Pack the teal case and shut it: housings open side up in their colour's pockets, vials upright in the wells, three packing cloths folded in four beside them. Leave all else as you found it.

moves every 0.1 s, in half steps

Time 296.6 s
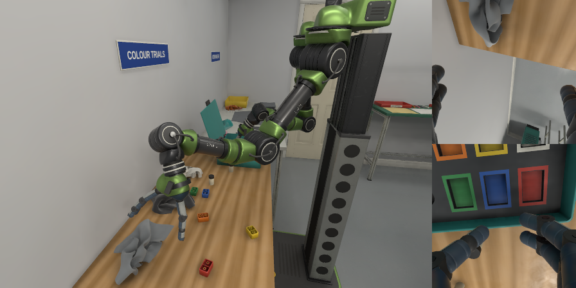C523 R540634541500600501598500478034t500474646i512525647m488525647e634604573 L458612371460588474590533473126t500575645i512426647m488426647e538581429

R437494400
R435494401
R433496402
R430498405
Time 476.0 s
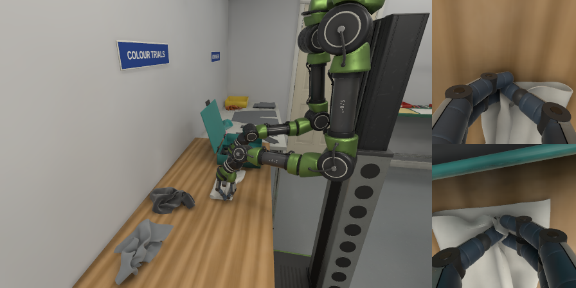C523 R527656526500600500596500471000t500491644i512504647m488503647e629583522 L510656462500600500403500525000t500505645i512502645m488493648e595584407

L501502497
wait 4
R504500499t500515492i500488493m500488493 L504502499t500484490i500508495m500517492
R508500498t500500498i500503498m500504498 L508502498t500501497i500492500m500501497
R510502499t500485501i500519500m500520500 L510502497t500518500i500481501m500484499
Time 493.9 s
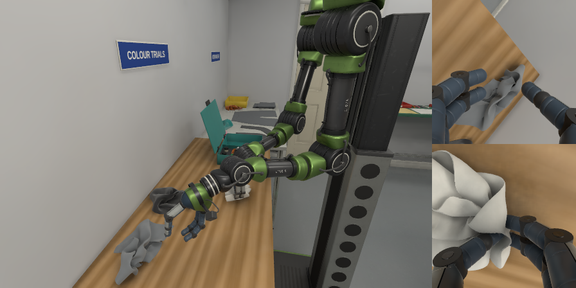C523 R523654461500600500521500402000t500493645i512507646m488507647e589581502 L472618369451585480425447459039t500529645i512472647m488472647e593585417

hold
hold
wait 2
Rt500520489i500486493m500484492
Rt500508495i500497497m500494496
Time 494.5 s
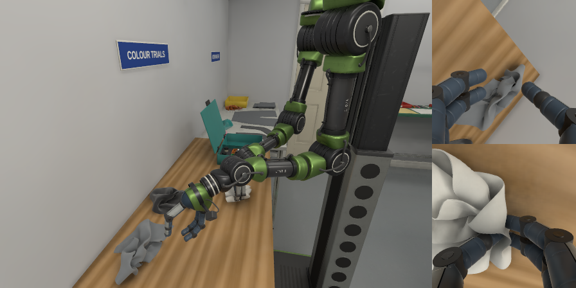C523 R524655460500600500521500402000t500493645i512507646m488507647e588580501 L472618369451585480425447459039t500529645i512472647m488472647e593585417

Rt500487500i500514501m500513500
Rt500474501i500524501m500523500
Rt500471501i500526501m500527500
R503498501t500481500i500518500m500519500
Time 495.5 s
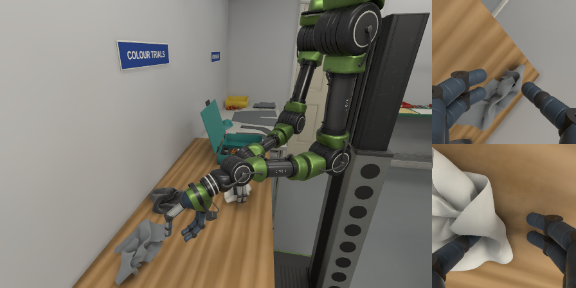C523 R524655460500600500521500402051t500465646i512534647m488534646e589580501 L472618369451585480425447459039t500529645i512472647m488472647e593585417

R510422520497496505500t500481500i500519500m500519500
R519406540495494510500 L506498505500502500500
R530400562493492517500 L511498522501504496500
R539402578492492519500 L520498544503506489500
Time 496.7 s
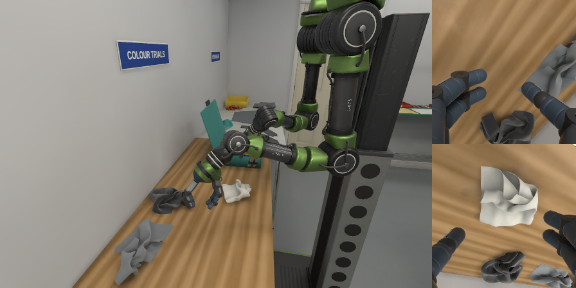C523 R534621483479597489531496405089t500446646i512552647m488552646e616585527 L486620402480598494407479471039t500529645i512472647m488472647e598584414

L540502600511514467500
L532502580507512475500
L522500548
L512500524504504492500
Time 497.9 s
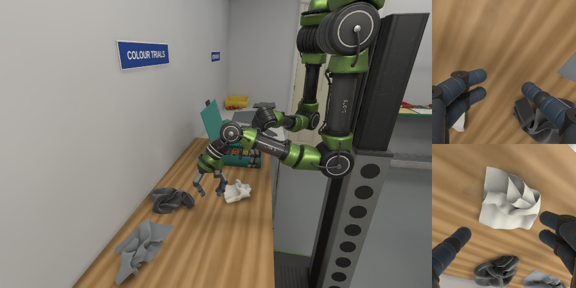C523 R534623485482598489543498410077t500453646i512547647m488547646e618585528 L494621421500600500402500479039t500529645i512472647m488472647e594585413

R498518521509456495500t500506499
R498518521509456495500t500502500
R498520521509456495500t500506500i500495500m500495500 L502498499
R498520520509458495500t500499500i500499500m500499500
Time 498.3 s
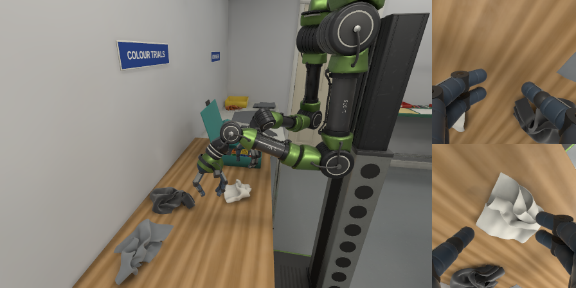C523 R534626489488599490565500424069t500457645i512543647m488543646e621584530 L494621421500600500402500479039t500529645i512472647m488472647e594585413

R498518520509458495500
R500518521509458495500
R500518521510456497500
R498518521510456497500
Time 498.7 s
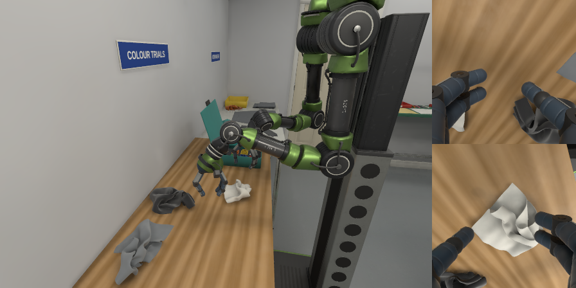C523 R533629492494600493582501443069t500457645i512542647m488542646e624584530 L494621420500600500402500479039t500529645i512472647m488472647e594585413

R498518520509456495500
R498520520509458495500
R500520519509458495500
R499516517507464496500
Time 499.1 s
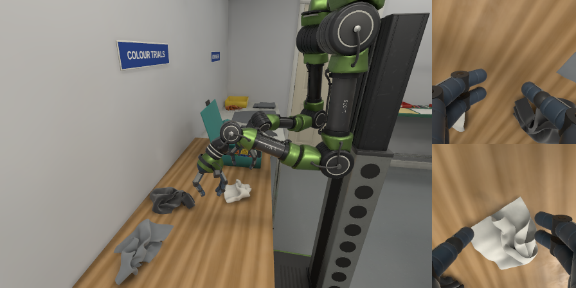C523 R533633496499600498594500466069t500456645i512542647m488542646e627583530 L494621420500600500402500479039t500529645i512472647m488472647e594585413

R500510513506472498500
R501506508502484499500
R501502504
hold
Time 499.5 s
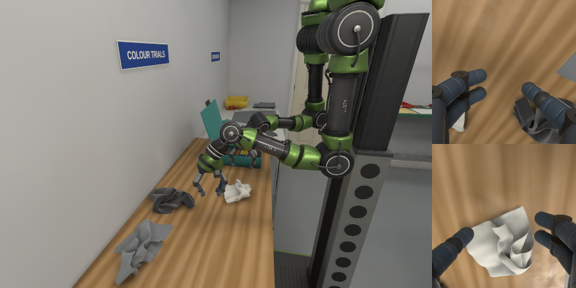C523 R532635497500600500598500478069t500456645i512542647m488542646e628583530 L494621420500600500402500479039t500529645i512472647m488472647e594585413

hold
R509498514500508500500t500505500i500496500m500496500
R515496533500516500500t500512500i500488500m500488500
R525496557500530500500t500512500i500488500m500488500
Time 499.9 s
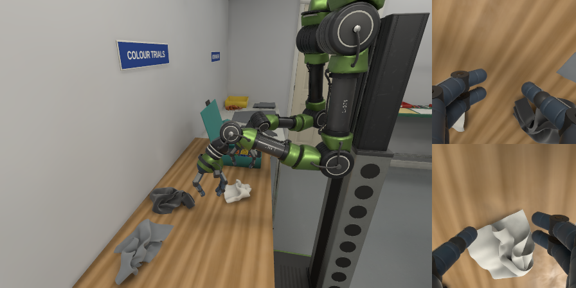C523 R533634499500600499597500474062t500460645i512539647m488539647e629583530 L494621420500600500402500479039t500529645i512472647m488472647e594585413

R532494574502538499500t500512500i500488500m500488500 L503498503
R536494585502544499500t500512500i500488500m500488500 L509502514500502500500
R539494588502546499500t500508500i500492500m500492500 L516506531500506500500
R537494591500546500500t500505499i500495499m500496499 L527512552500510500500
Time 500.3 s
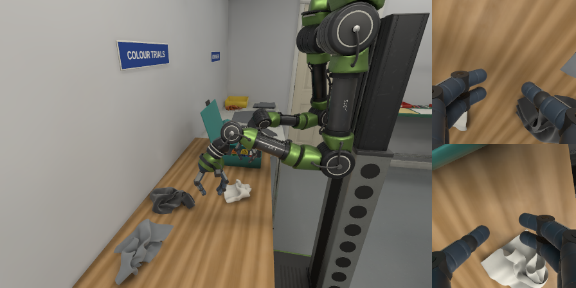C523 R539634513500600499588499452033t500475645i512525647m488525647e636581530 L494621423500600500402500480039t500529645i512472647m488472647e595585413

R537494591503548501500t500502500i500497500m500497500 L535514569500514500500
R537494591502548499500t500504499i500496499m500497499 L540518580500514500500
R536492587502546499500t500512497i500491498m500491498 L543518583500516500500
R530494574502538499500t500501500i500499500m500499500 L543520583500516500500
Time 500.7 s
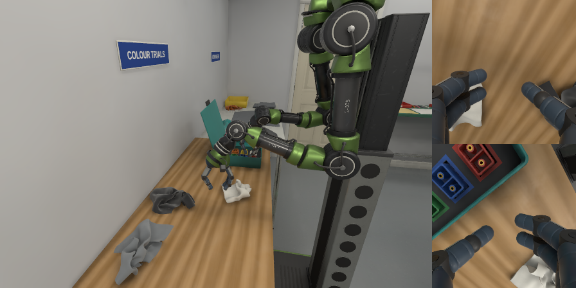C523 R545633529500600499571499430024t500480644i512521646m488521646e643579525 L501624435500600500401500488039t500529645i512472647m488472647e598584410

R523494558502530499500t500507498i500495499m500494499 L543520583500516500500
R515498533502518499500t500496502i500502501m500501501 L541520583502516499500
Ri500501501m500501501 L539518584502516499500
R503500503 L539518584502516499500
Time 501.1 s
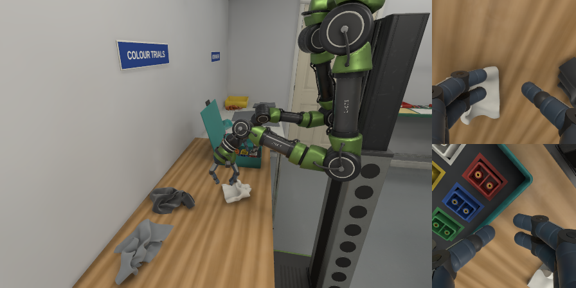C523 R548632536500600500561499420022t500480645i512519646m488519646e645579522 L508628451500600500400500499039t500529645i512472647m488472647e599584406

L542520585502516499500
L542520585500516500500
Rt500499500 L542520585500518500500
L541518583502516499500
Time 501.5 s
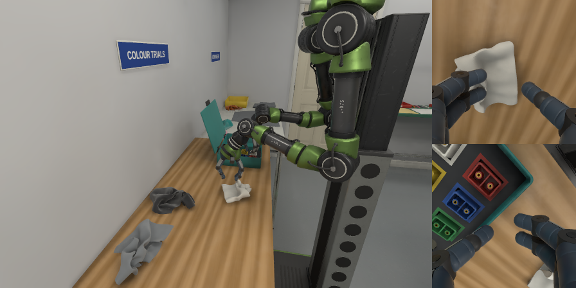C523 R548632536501600500561500420023t500479645i512520646m488520646e644579522 L515631466499600499400500509039t500529645i512472647m488472647e595584405

L543518583502516499500
L541518583502516499500
L541522581502516499500
L537534576502514499500
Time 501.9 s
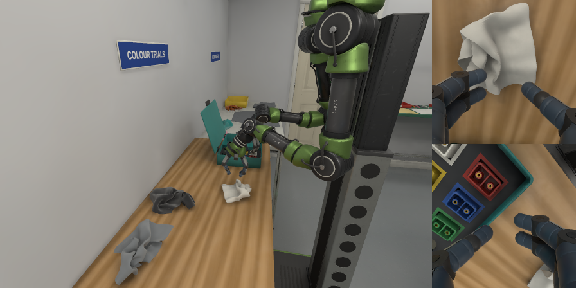C523 R548632536501600500561500420024t500479645i512520646m488520646e644579522 L522635480499600500402500518039t500529645i512472647m488472647e591585407

L532548567502510499500
L525568551
L515576535
L509572516
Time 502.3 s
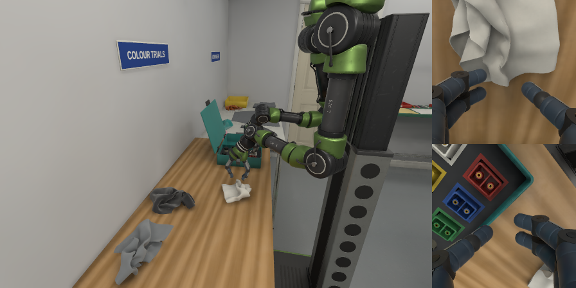C523 R548632536500600500561500421024t500479645i512520646m488520646e644579522 L526646489500600500402500522039t500529645i512472647m488472647e587585411

L506558506
L503536501
hold
hold
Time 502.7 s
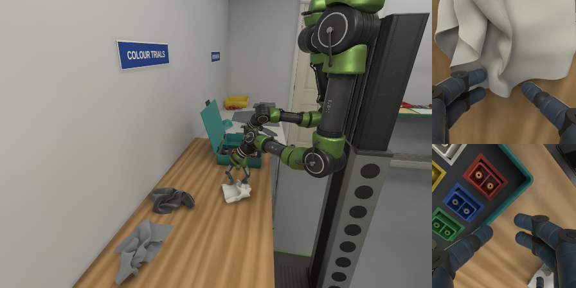C523 R548632536500600500561500420024t500479645i512520646m488520646e644579522 L526653490500600500402500522039t500529645i512472647m488472647e587585412

hold
L501498497
hold
Lt500495500i500505500m500505500
hold
Li500505500m500505500
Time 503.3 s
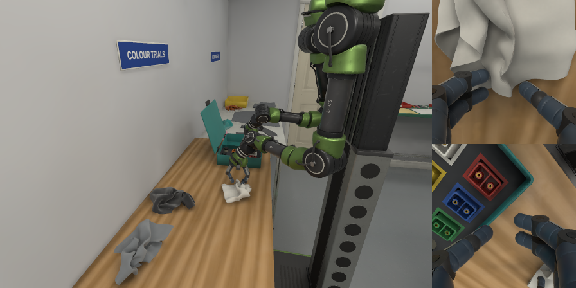C523 R548632536501600500561500420024t500479645i512520646m488520646e644579522 L526652490500600500402500522032t500525645i512476647m488476647e587585412

Lt500495500i500505500m500505500
Lt500495500i500505500m500505500
Li500505500m500505500
Lt500495500i500505500m500505500
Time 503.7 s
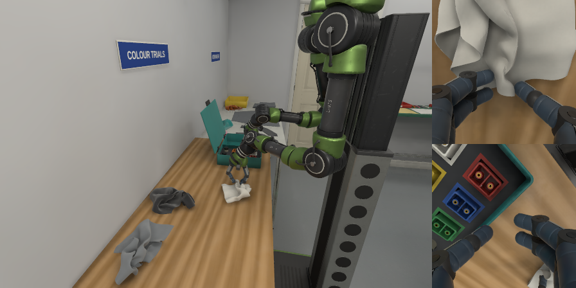C523 R548632536500600500561500420024t500479645i512520646m488520646e644579522 L526652490500600500402500522023t500520645i512481647m488481647e587585412

Lt500495500i500505500m500505500
Li500505500m500505500
Lt500495500i500505500m500505500
Lt500495500i500505500m500505500
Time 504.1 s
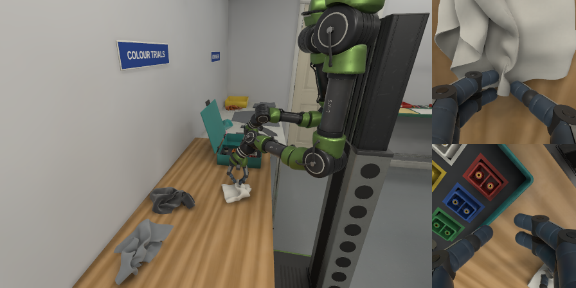C523 R548632536501600500561500420024t500479645i512520646m488520646e644579522 L526652490500600500402500522012t500515645i512486647m488486647e587585412

Li500506500m500506500
Lt500495500i500506500m500506500
Lt500495500i500506500m500506500
Lt500495500i500506500m500506500
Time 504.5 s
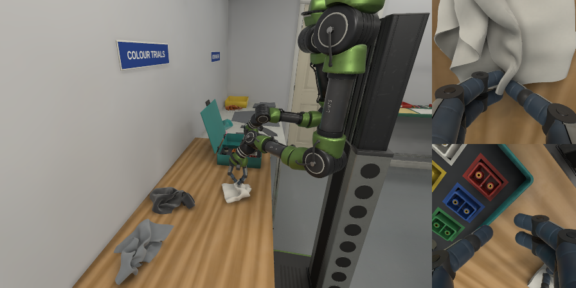C523 R548632536501600500561500420024t500479645i512520646m488520646e644579522 L526652490500600500402500522001t500510645i512492647m488492647e587585412

Lt500495500i500506500m500506500
Lt500495500i500506500m500506500
Lt500494499i500506499m500505499
Lt500493497i500507497m500506497
Lt500484492i500514493m500513494
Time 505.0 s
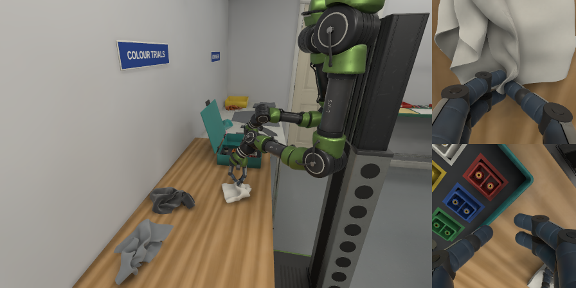C523 R548632536501600500561500420024t500479645i512520646m488520646e644579522 L526652490500600500402500522000t500508647i512494649m488496648e587585412

Lt500477487i500520489m500518490
Lt500476487i500521489m500519490
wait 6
L501500497
hold
hold
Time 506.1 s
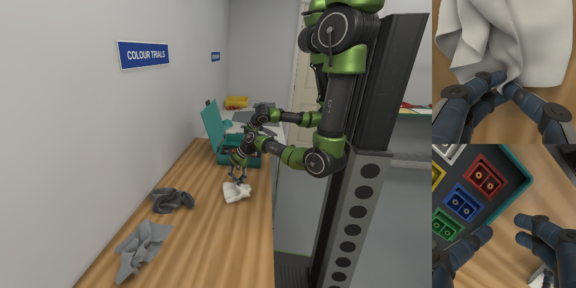C523 R548632536501600500561500420024t500479645i512520646m488520646e644579522 L526653489500600500402500522000t500506646i512495648m488501646e587585412

L496486495500498500500
L493472490500494500500
L486452483500490500500
L483438478500488500500
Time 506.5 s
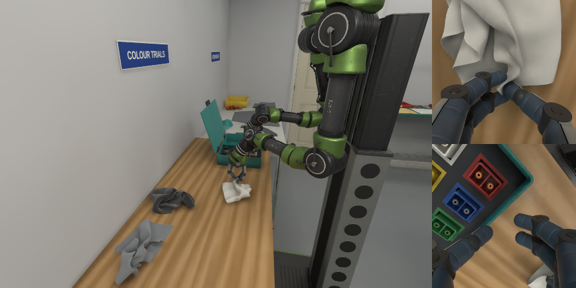C523 R548632536501600500561500421024t500479645i512520646m488520646e644579522 L525647488500600500402500518000t500506646i512495648m488501646e587585411

L479430475498486501500
L476428470500484500500
L475436462502482499500
R501500497 L472448450504480499500
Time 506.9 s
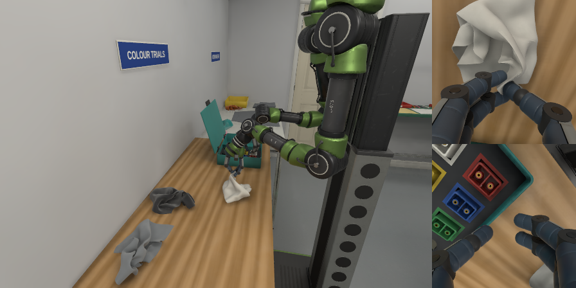C523 R548632536500600500561500420024t500479645i512520646m488520646e644579522 L520636483500600501400500509000t500506646i512495648m488501646e588585411

R498500480 L470464440505478496500
R492502456 L470476432507476496500
R485504425 L468482426509474495500
R479506402501500502500 L467486424510474497500
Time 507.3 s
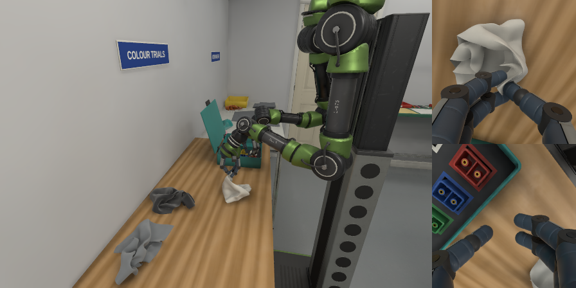C523 R546633528500600500561500421024t500479645i512520646m488520646e643579525 L515631471502600506400503494000t500506645i512495648m488501646e591585408

R475508388 L467488424510474497500
R476508386 L467488424510476497500
R479506400 L467488424509476495500
R483504421 L468488426509476495500
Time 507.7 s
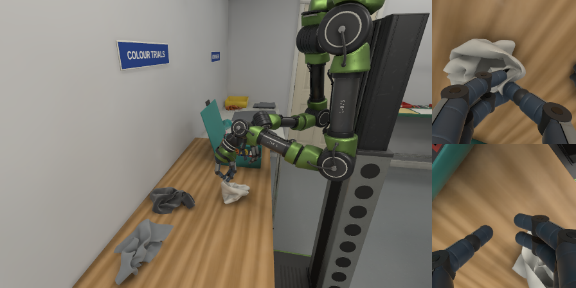C523 R542634510499600501561501420024t500479645i512520646m488520646e632582531 L509630458504599513402506480000t500506645i512495648m488501646e595585407

R491504452 L474490437508478498500
L480492452506484498500
L488494470504490499500
hold
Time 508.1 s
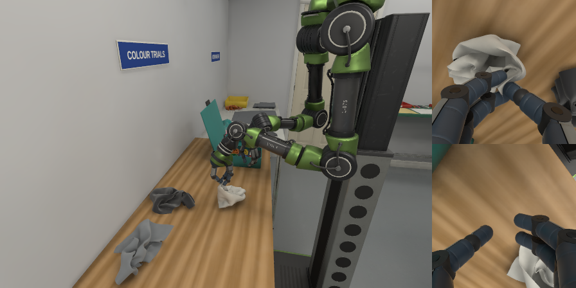C523 R541635506500600501561501420024t500479645i512520646m488520646e628583531 L505628451504598517405509471000t500505645i512495648m488501646e597584409

hold
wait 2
R502498499
hold
hold
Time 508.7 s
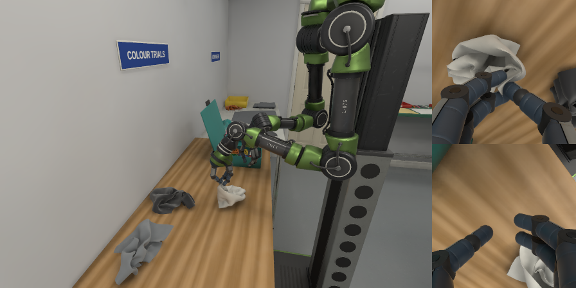C523 R541634506500600500561500421024t500479645i512520646m488520646e628583531 L505628450504598517405509471000t500505645i512495648m488501646e597584409

R501500496500494500500
R501502489500486500500
R501504483500476500500
R499506477500468500500
